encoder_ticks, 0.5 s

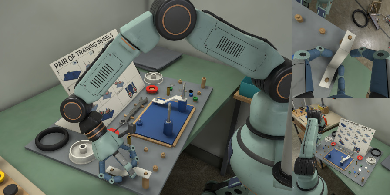R joints -33 47 84 17 76 -64, 298 325 43, -63 1 -78, 1 100 0, 48, tips 0 -32 132, 27 16 133, -28 16 132. Torso joints 240. Base. Camera 35 789 644, 35 -77 -53, -91 -42 0
1669,2579,2999,2241,2908,1318,48,0,-32,132,27,16,133,-28,16,132,240,0,0,2048

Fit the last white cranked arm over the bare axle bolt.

1669,2580,3000,2240,2904,1318,39,0,-28,132,23,13,133,-24,14,132,240,0,0,2048
